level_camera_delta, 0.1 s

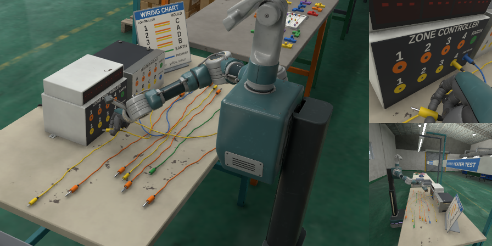R -203 1029 1558, -42 90 -6, -13 0 99, 1, tips 17 35 106, 19 56 108, 7 45 63, -10 43 56, -22 42 51. Base. Camera 1948, 4 53 85, 100 -7 0

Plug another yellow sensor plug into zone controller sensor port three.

R517498537502525499499t502514492i502486491m500499501r500500500l501499500 B500500500
